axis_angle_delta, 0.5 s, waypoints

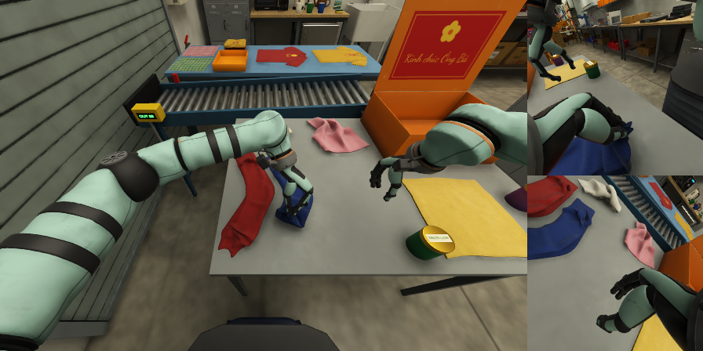R 467 -294 110, -31 0 -95, 95 0 -31, 40, tips 13 13 104, 18 66 105, 3 65 105. L 428 -74 76, -49 20 -85, 19 97 13, 0, tips 13 -31 105, 19 -42 106, 4 -38 103. Base. Head 0 36. Camera 213 -2 474, 64 0 -77, 0 -100 0

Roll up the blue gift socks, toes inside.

right position: 0.0 0.0 0.0; gripper: 4.0; thumb: 0.0 0.0 0.0; index: 0.0 0.0 0.0; middle: 0.0 0.0 -0.1
left position: 3.1 -0.9 -2.0; rotation: 0.53 0.79 0.31 7.3; thumb: 0.6 -4.0 -2.6; index: -0.5 2.8 -1.8; middle: 0.1 0.9 -0.6
base: 0.0 0.0 0.0
